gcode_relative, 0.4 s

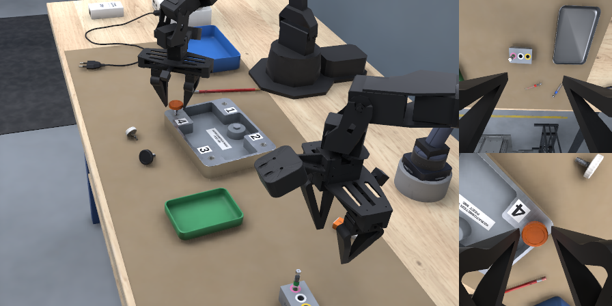R 402 -328 912, -1 0 -100, 83 -56 -1, 38. L 354 245 1032, 4 3 -100, -1 100 3, 66. Camera 686 709 1552, -30 -76 -58, -94 33 5

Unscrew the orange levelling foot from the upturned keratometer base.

T1 G91 G1 X-0.2 Y0.5 Z0.2 A-0.1 B0.2 C-25.3 S20.2
